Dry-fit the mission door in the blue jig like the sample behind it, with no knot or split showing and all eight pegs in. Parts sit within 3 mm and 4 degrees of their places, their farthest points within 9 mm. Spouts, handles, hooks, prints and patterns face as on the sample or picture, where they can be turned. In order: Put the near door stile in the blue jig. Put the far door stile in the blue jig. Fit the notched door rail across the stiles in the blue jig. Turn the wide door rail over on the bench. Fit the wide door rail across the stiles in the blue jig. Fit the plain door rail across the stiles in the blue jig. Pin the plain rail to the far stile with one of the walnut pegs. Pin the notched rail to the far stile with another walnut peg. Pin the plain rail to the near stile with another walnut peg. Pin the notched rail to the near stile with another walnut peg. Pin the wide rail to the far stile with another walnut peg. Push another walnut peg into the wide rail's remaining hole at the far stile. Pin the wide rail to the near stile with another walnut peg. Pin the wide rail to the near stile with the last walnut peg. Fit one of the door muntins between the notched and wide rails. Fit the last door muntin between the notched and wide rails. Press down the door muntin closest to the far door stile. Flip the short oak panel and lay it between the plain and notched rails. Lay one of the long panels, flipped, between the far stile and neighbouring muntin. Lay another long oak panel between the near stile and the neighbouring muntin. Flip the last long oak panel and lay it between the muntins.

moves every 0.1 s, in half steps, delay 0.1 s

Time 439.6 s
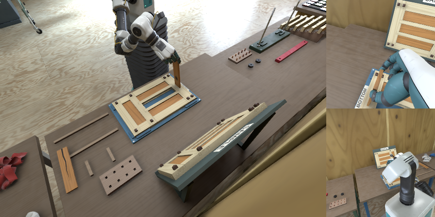C552 R507624425541586530559500419029t515517624i515575625m506544567r490541559l478540554e431633478

R434512457
R421518448498502502500
R418526445497502503500
R423534448492500510500
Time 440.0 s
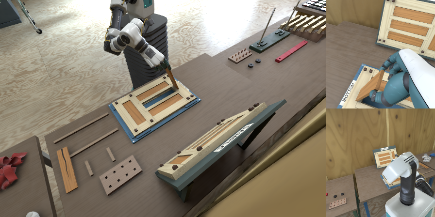C552 R492629414540587529558500419029t515517624i515575625m506544567r490541559l478540554e414626475

R427542451486500517500
R436554457482500525500
R441562463482500527500
R446574466482500527500
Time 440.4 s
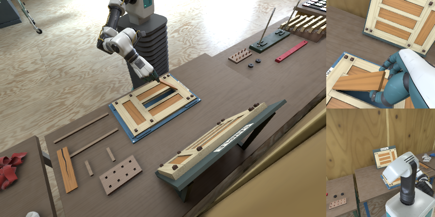C552 R478640404527594520558500419029t515517624i515575625m506544567r490541559l478540554e409625476

R451580471482500525500
R462584477482500525500
R471582483483500523500
R482576490485500521500
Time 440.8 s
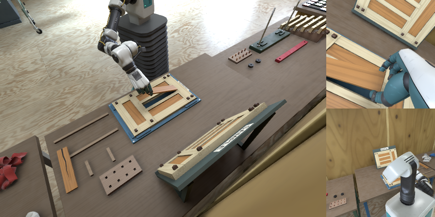C552 R470655399513599510558500419029t515517624i515575625m506544567r490541559l478540554e408629478

R487566493486500517500
R492556498489500514500
R496542501492500508500
R498532502
